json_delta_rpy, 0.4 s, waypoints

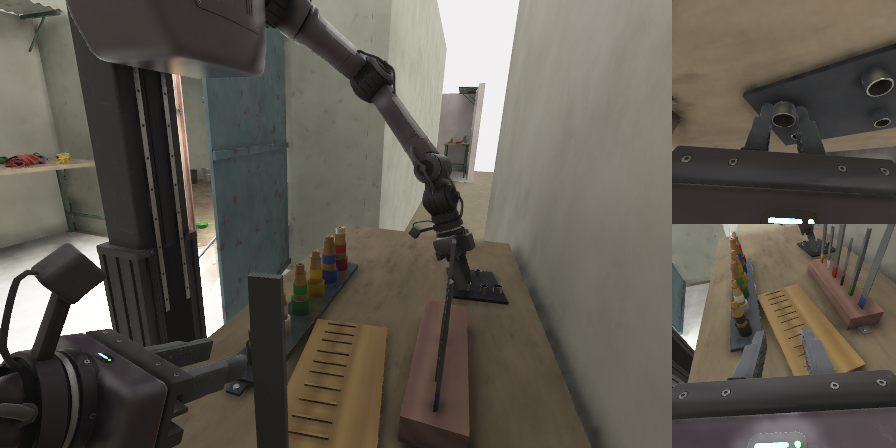R 305 -295 161, 16 91 -37, 98 -18 0, 38. L 550 279 27, 37 -13 -92, 34 94 0, 24. Base. Camera 505 -512 379, -33 90 -28, 94 34 2

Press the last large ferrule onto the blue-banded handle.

{"right": {"position": {"x": 0.5, "y": 0.1, "z": -0.1}, "rotation": {"roll": -0.4, "pitch": -0.5, "yaw": 0.0}}, "left": {"position": {"x": -31.3, "y": -4.3, "z": 43.1}, "rotation": {"roll": 0.0, "pitch": 0.5, "yaw": -5.1}, "grip": 0.00}}
